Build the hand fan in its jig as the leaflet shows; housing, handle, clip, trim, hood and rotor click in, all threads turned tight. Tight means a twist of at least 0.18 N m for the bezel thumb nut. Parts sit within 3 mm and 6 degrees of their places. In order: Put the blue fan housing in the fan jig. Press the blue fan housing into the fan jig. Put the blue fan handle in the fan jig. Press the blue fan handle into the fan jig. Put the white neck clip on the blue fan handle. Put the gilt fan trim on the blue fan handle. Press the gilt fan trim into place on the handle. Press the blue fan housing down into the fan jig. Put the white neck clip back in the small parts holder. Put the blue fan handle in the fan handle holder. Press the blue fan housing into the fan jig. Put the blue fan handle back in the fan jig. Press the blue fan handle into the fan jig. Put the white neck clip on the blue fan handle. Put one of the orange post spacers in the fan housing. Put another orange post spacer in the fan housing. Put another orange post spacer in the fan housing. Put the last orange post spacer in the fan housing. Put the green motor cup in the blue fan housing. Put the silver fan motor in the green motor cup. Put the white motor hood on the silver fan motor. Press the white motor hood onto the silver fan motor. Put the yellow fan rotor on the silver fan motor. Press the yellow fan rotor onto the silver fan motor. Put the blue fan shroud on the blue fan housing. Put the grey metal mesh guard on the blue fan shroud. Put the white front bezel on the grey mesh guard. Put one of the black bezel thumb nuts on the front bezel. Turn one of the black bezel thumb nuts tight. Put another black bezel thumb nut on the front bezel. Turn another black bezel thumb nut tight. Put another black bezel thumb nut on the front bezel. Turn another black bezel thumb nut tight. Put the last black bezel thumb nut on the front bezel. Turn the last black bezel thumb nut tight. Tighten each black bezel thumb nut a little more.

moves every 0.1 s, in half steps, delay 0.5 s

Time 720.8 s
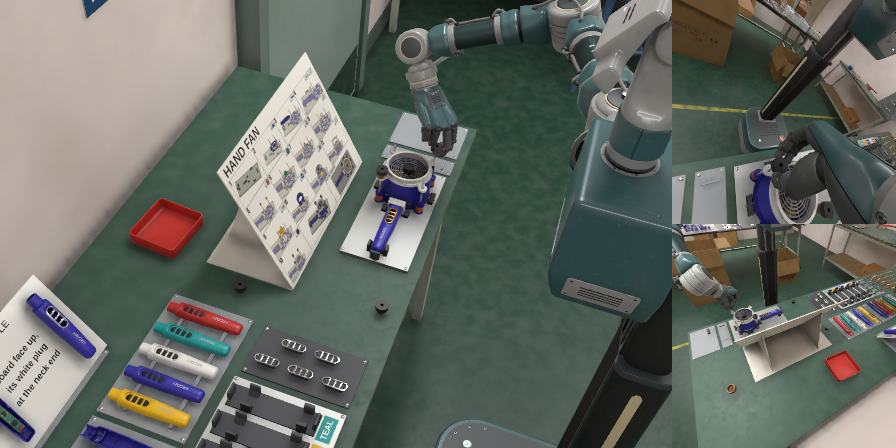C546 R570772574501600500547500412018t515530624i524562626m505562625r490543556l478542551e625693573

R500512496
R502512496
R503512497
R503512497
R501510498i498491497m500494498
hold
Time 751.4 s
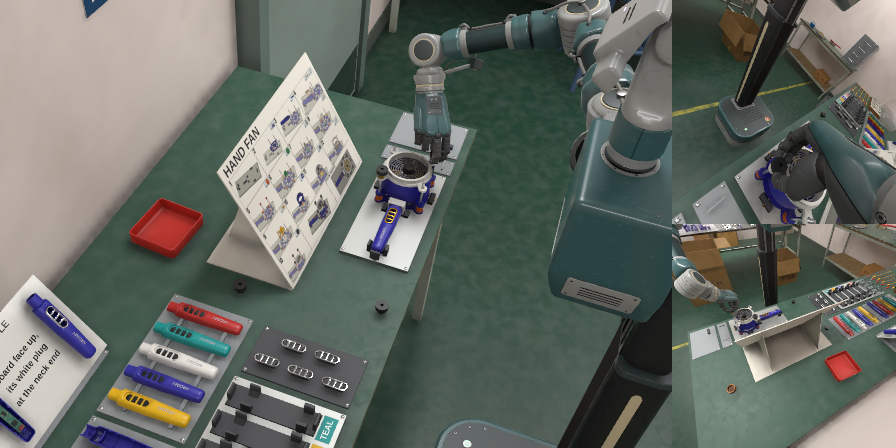C546 R570777574505600501497502400018t514529624i524562626m506563625r490541557l479541552e633695573

R503500499504578502500e545484482
R503498497504566500500
R502500496504556500500
R502500496504550500500
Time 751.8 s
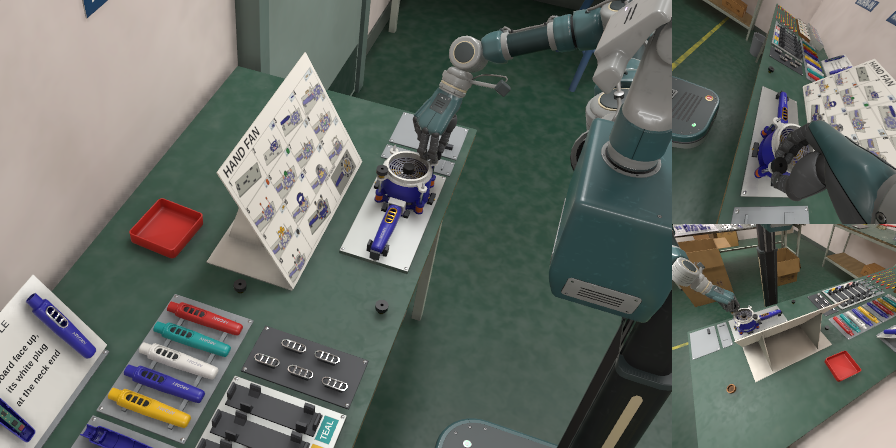C546 R570777574504600501425504433018t515529624i524562626m506562625r490542556l478542551e651690568

R502498496502548501500e513500495
R502500496502550501500
R502500496502554501500
R502498496503556499500
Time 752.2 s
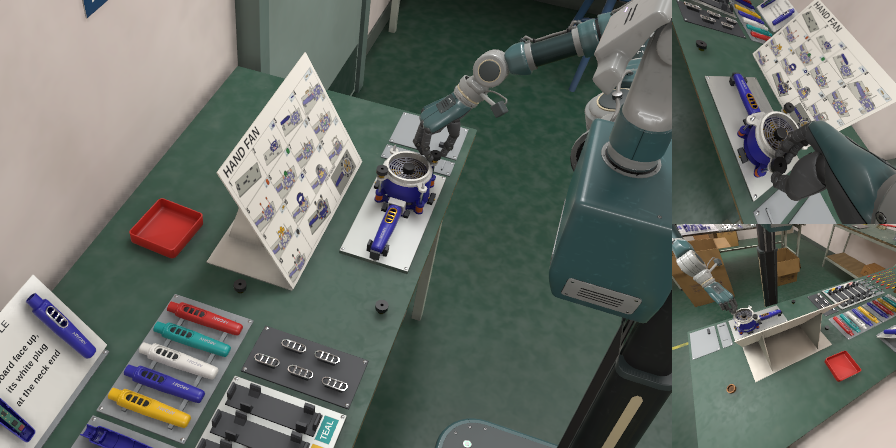C546 R571777575504600501401504484018t516530624i524563626m506562625r490543556l478542551e660687564

R502498496503556499500
R502500496504566500500
R502500496504582502500
R502498496504598502500
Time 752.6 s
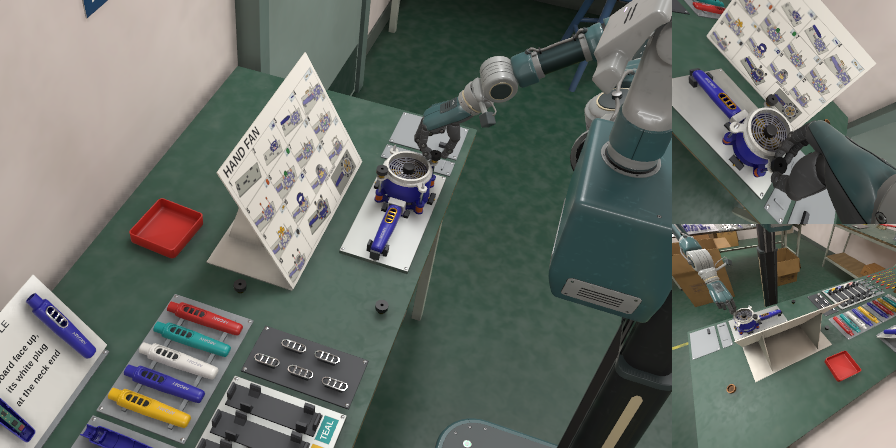C546 R571777574504600501402504519018t515529624i524562626m506562625r490543556l478542551e663686563

R502500496504608502500
R499500497506612500500
R501498498504614500500e389518531
R501498498504614500500
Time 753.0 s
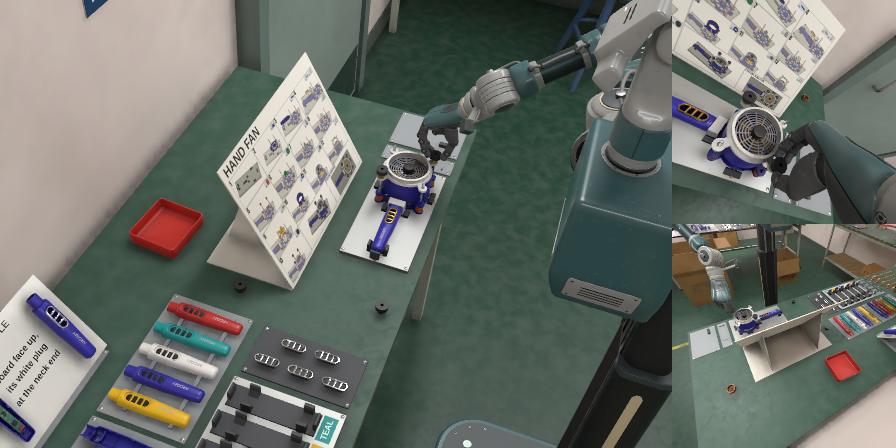C546 R571777574504600501418503557018t515530624i524563626m506563625r490543556l478542551e661688564

R501498498504606500500
R502500496504592500500
R502498496502570501500e445500503
R502498496500546500500
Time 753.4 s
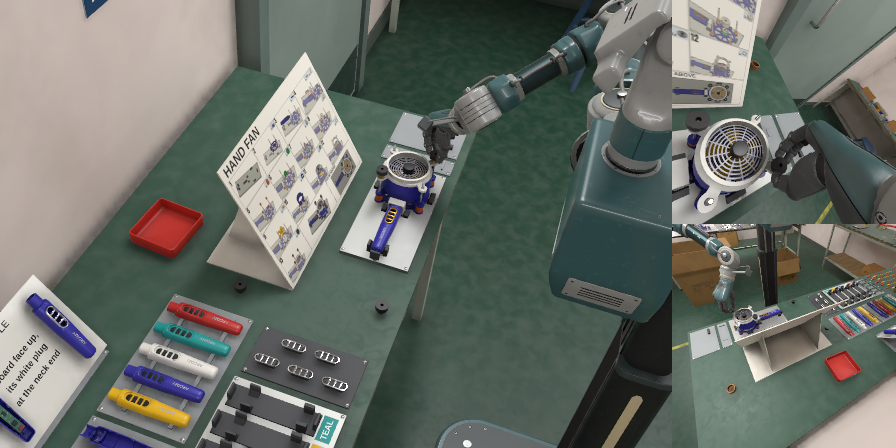C546 R571777574503600501478500597018t515529624i524562626m506562625r490543556l478542551e646692570

R500498496500522500500
hold
hold
Rt501513496i499492498
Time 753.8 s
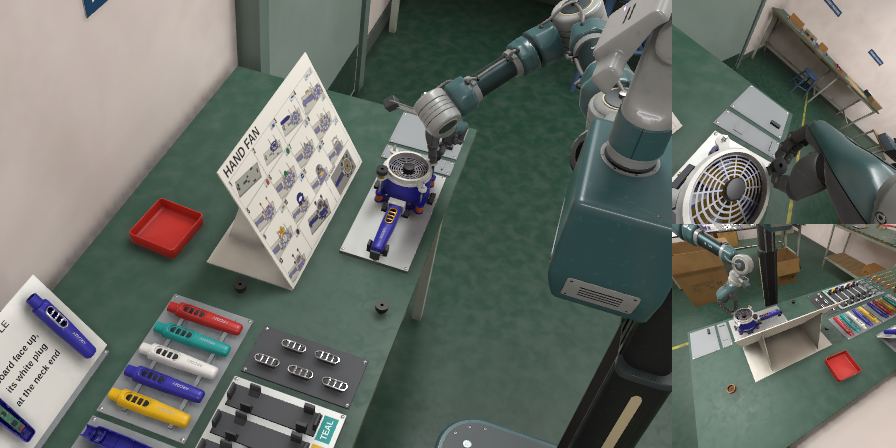C546 R571777574503600502549497587018t515529624i524562625m506562625r490543556l478542551e627695573

Rt500506498i500496499m500498499
R501498498t500499500i499500500m500501500
Ri499501500
Rt500498500i499502500m500501500
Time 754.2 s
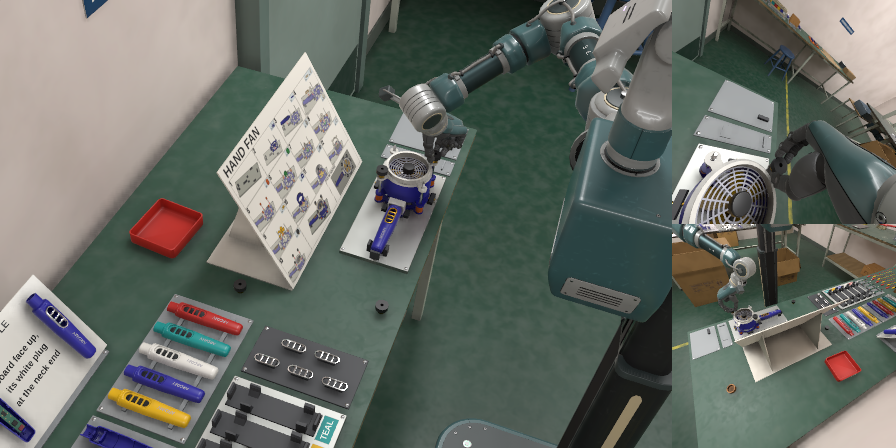C546 R571777574503600501566497575018t515529624i524562626m506562625r490543556l478542551e623695574

Rt500498500i500502500m500502500
Rt500496500i500504500m500504500
Rt500497500
Rt500499500r500500503l501498502
Rr500499504l501497503
Ri500500499r500498507l500499504
R502498496500490500500r500499504l500499503
R502494496498474499500r500500504
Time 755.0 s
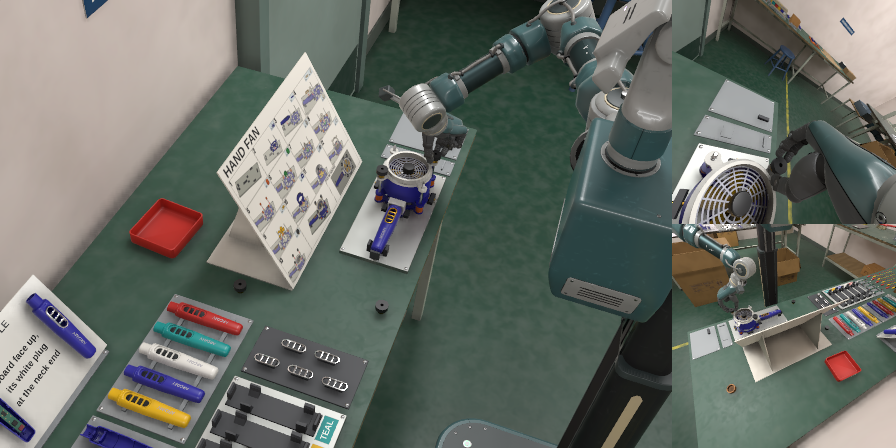C546 R571777574504600501566497575025t515526624i523566626m506566625r490543556l478542551e623695574

R502494496498448499500r500500502l500500502
R503496499498422499500r500500502
R503500497496402498500r500500502l501500502
R503500497496392498500l501500502
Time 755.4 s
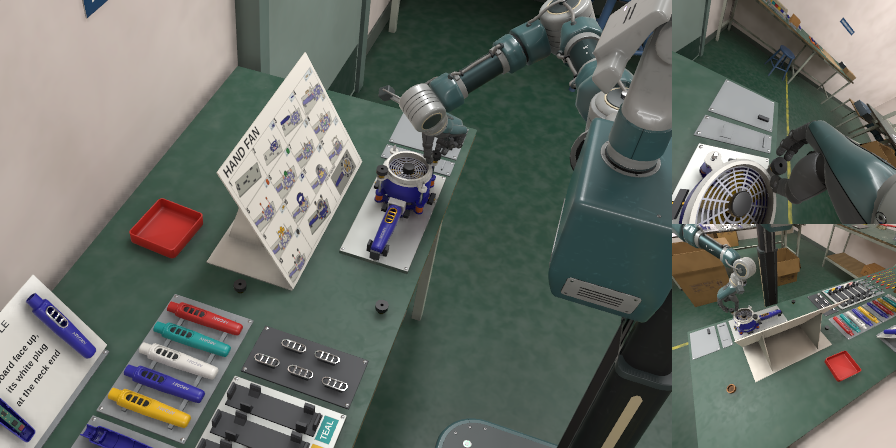C546 R571777574504600501566497575029t515525624i523568626m506568626r490541560l479539554e623695574

R503498499496388498500r500499501
R501498498496386498500r500499501l500500502
R501498498496390500500
R501498498496396500500
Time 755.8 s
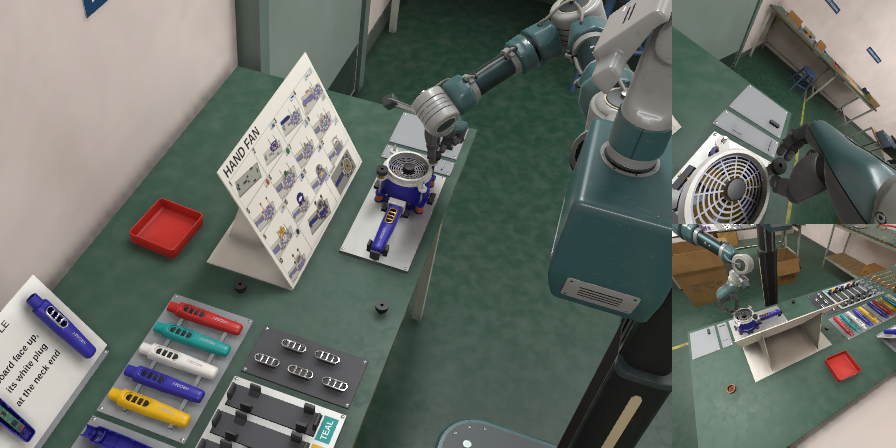C546 R570777574504600501537498593028t515525624i523568625m506568626r490541564l478539557e630694573

R503498499496408500500
R500498500497426501500
R500498500497440501500
R500498500497444501500
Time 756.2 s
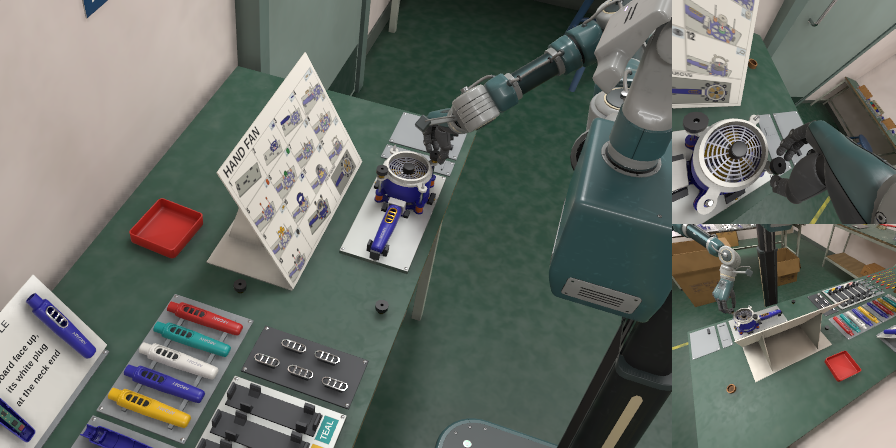C546 R571777574505600501460501592028t515525624i523568625m506568626r490540566l479539559e651691569

R500498500497446501500e503492499
R500498500497448501500
R498498499498448499500
R499500497498448499500
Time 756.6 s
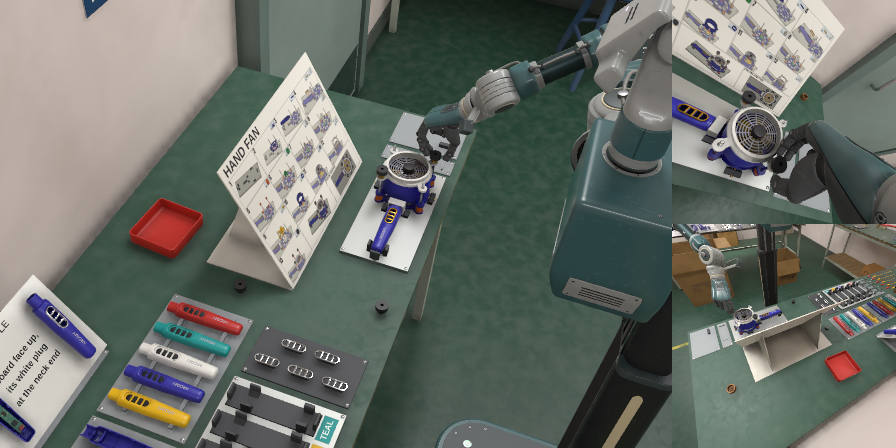C546 R571777574505600501413504549028t515525624i523568625m506568626r490540566l479539560e663687563

R499500497498448499500
R500500496498440499500
R500498496498426499500
R498498495496416500500
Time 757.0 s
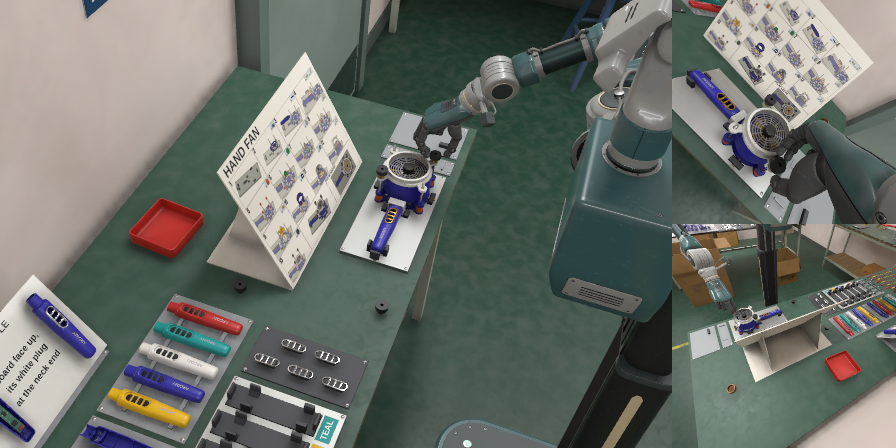C546 R571776574504600501401504512028t515525624i523568625m506568626r490540566l479539560e663686563

R497498497496404500500
R497498497496392498500
R499498497496386498500
R500498496496384498500
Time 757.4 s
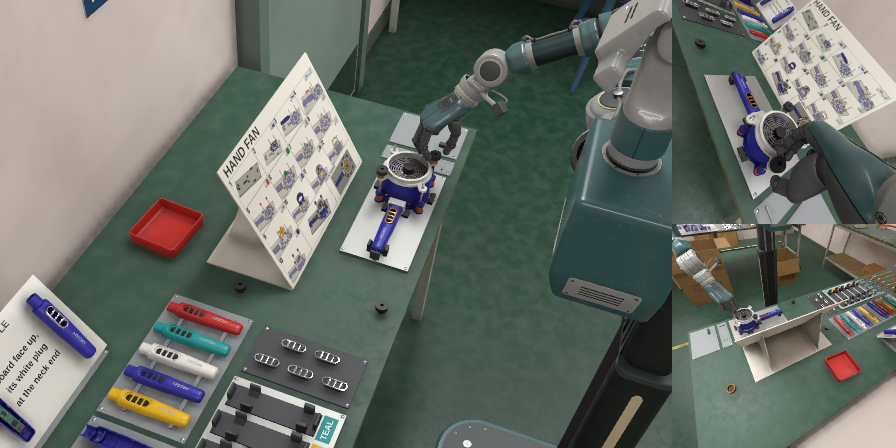C546 R571777575505600502403505474028t515525624i523568625m506568626r490540566l479539560e660687565

R502500496496384498500e404518516
R502500496497384497500
R502498496497384497500
R502500496497386497500
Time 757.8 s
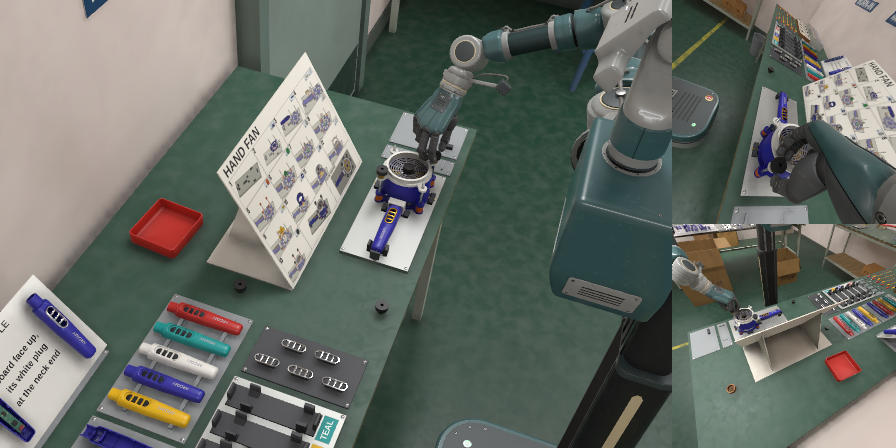C546 R571777575504600502440504420028t515525624i523568625m506568626r490540566l479539560e647691570

R503500497499392497500e442504499
R503500499499402497500
R503502499499424497500
R501504498499448497500
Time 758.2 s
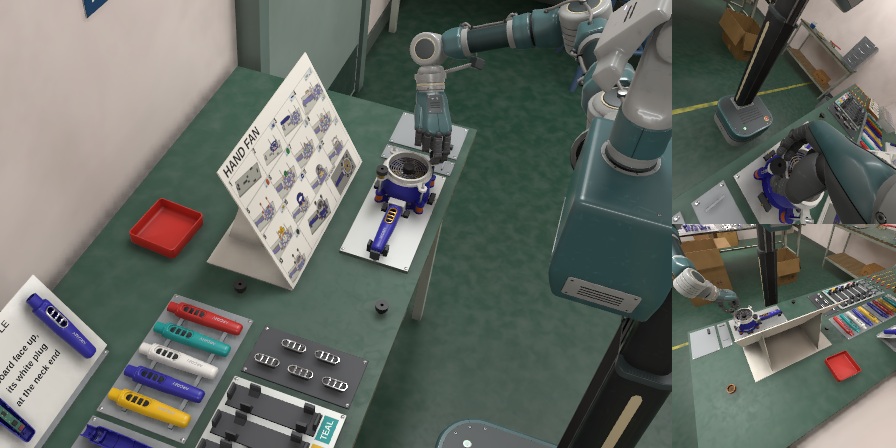C546 R570777574503600501518500402028t515525624i523568625m506568626r490540566l479539560e629695573

R502502496500472500500
hold
hold
R501500498
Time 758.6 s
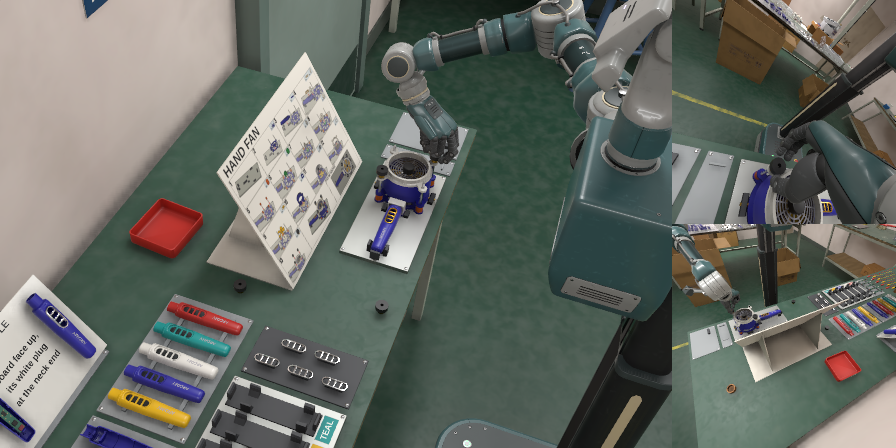C546 R570777574503600501581498442028t515525624i523568625m506568626r490540566l479539560e618696573

hold
hold
Rt500505500i500496500m500495500
hold
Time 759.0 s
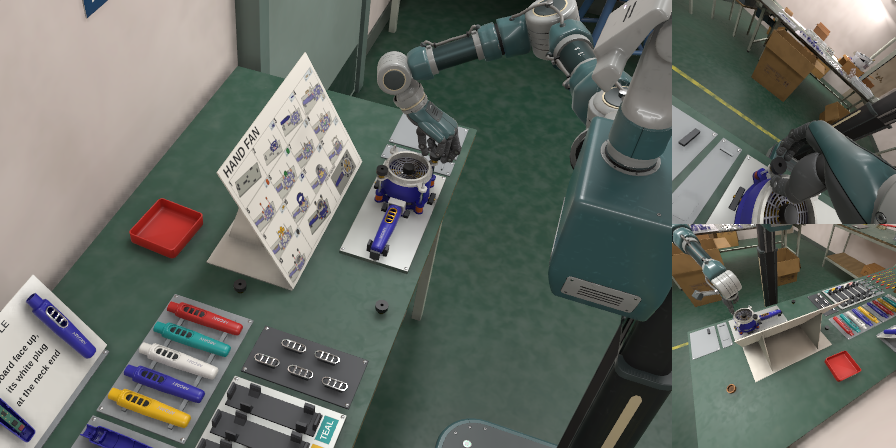C546 R570777574504600501593497464028t515525624i523568625m506568626r490540566l479539560e616697573

Rt500505500i500496500m500494500
Rt500505500i500501500m500494500
R501498498t501500500i500501500m500499500
Rt501505498i500497499m500498498r500500499l500500499
Rt501510497i500495499m500495497r500500497l501500497
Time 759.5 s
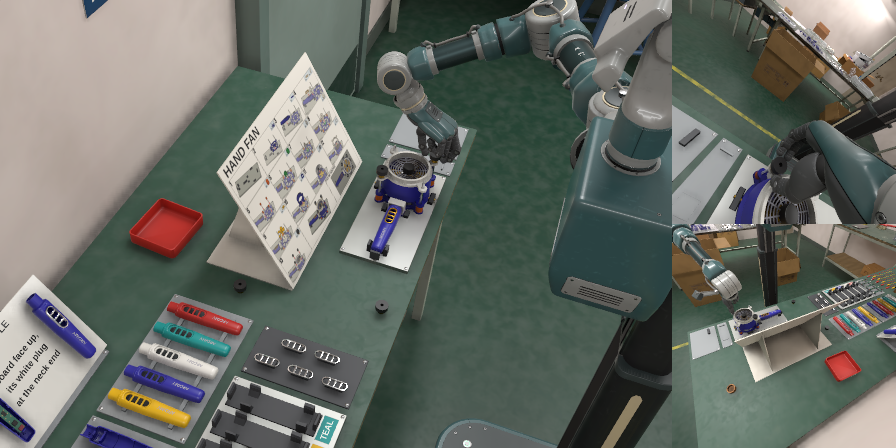C546 R570777574504600501593497463027t515526624i523567625m506567626r490540566l479539560e616697573

Rt500506498i500497499m500496498
R501498498500508500500t500507498i499497499r500500497l501500497
R503498499502522501500t501508498i499496499m500495498r500500497l501500497
R503498499502544501500t501509498r500500497
R501498498504570502500r500500497l500500498e519496501
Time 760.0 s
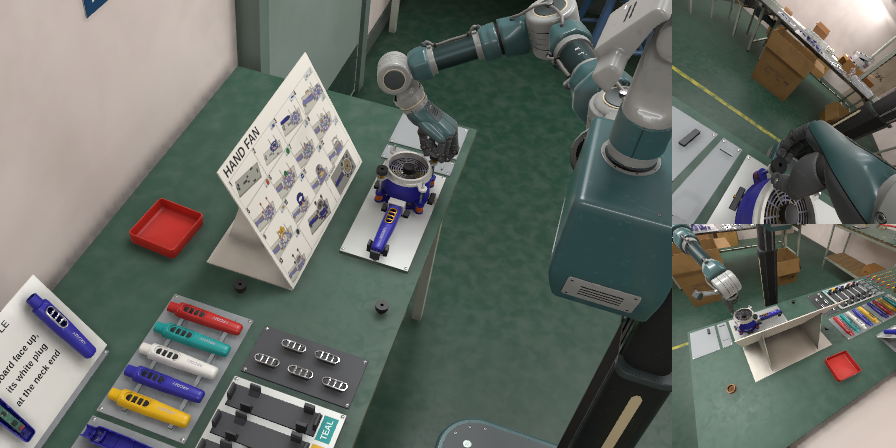C546 R570777574504600501593497463020t515529625i524566625m506563626r490540566l478539560e616697573

R501498498504590502500t503511497i499496499m499494498r500500497l500500498
R501498498504604502500t503512497i499495499l500500498
R503498499504612502500t503513496m499493497r500501498l500501498
R503498499504614502500i499494498m500493497
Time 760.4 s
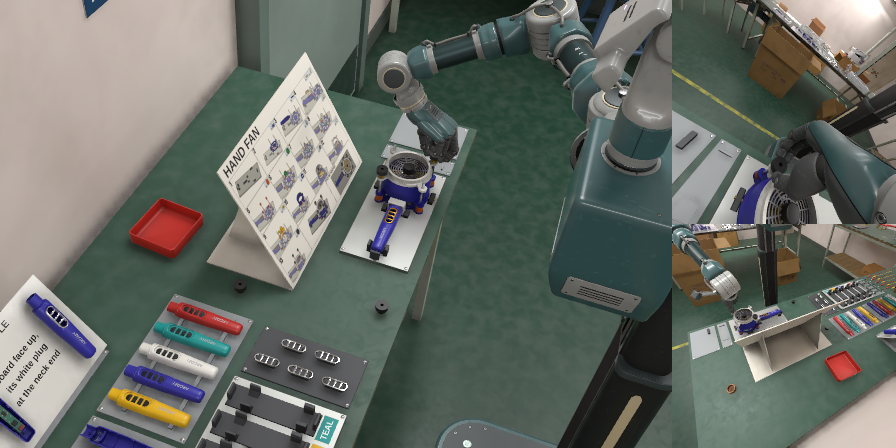C546 R570778574504600501590497457018t514530624i524565625m506563625r490540562l479539556e616697573

R503498497506614502500
R503498497506616502500r499501499l500501499
R503498497505616504500
R503498499505614504500
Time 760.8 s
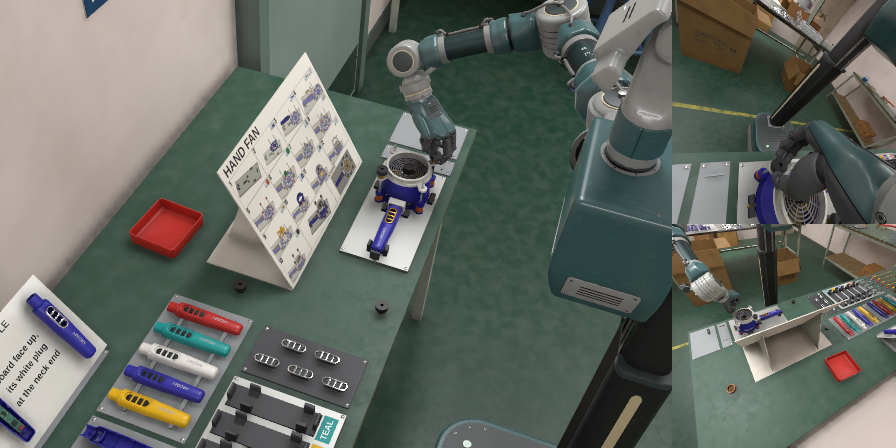C546 R570778574504600501550499414018t514530624i523564625m506562625r491540559l479539553e622696573

R503498497506608502500i500494499r500501499l500501499
R503498497504596502500
R503498497504586502500
R503498497504574502500
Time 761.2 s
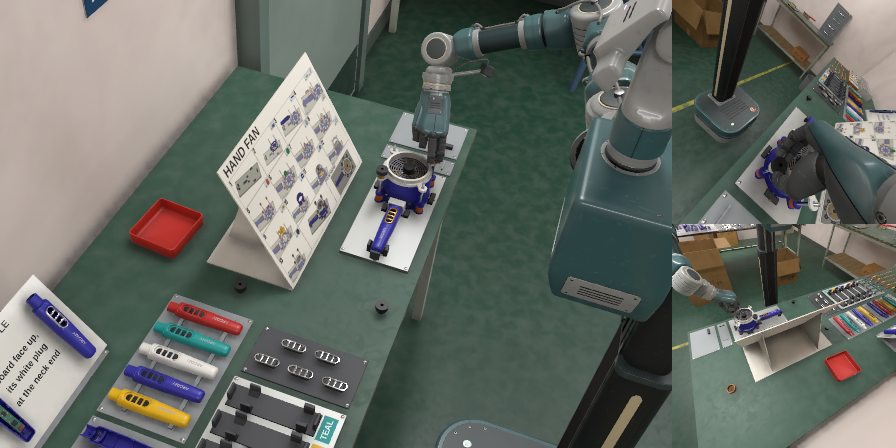C546 R570778574505600502471503404017t514531624i523564625m506562625r490541557l479541552e639694572

R502498494506562502500e532494485
R502498494504554502500
R502498494504550502500
R502498494503550499500
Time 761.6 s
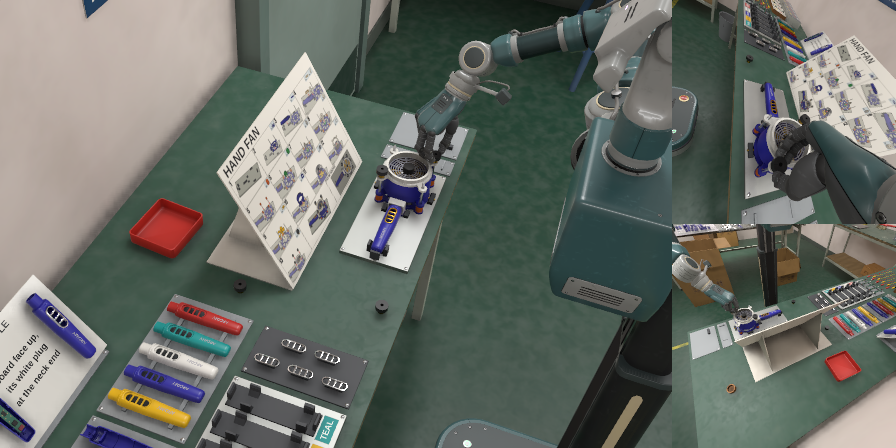C546 R571777575505600501413504451017t514531624i524564625m506562625r490542556l478542551e655688567

R500498494503550499500e510510498
R500498494503552499500
R500498494504554502500
R500498496504556502500
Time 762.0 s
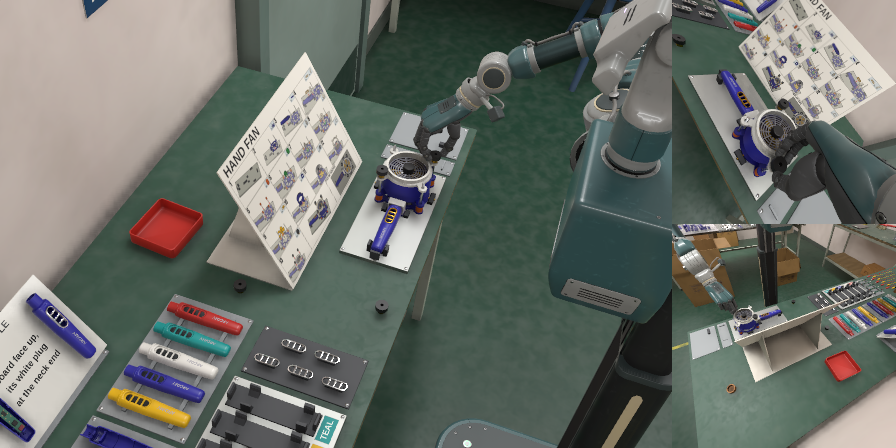C546 R571777575504600501400504496017t515531624i524564625m506562625r490542556l478542550e661686564

R500498496504570500500
R500498496504588500500
R500498496504602502500
R500498496504608502500
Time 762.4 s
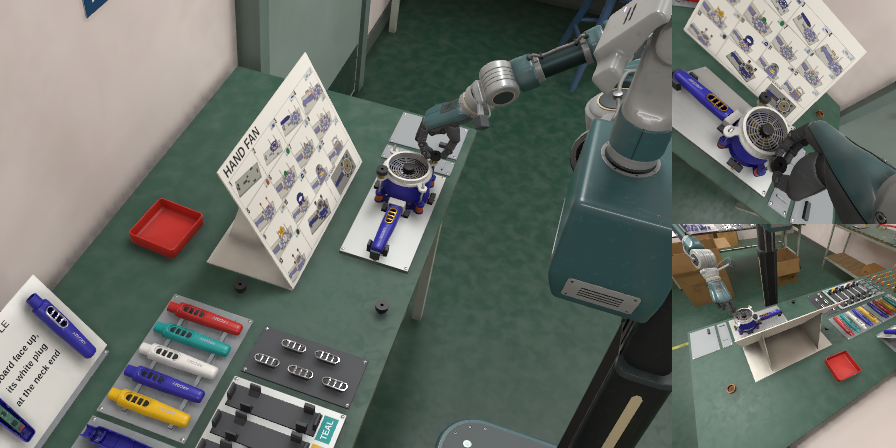C546 R571777574504600500405504532017t515531624i524564625m506562625r490542556l478542550e663687563

R499498497504612500500
R499498497504616500500e384518529
R499498497504612500500
R499496497504604500500
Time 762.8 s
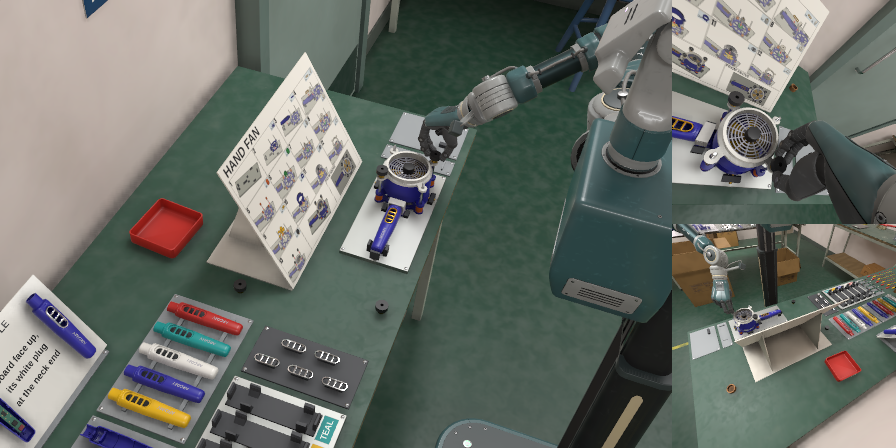C546 R571777574504600501432502573017t515531624i524564625m506562625r490542556l478542550e659689565

R500496496503586499500
R499496497503562499500t504514496i498494498m500494498r500501500e447502502
R499496497501538498500
hold
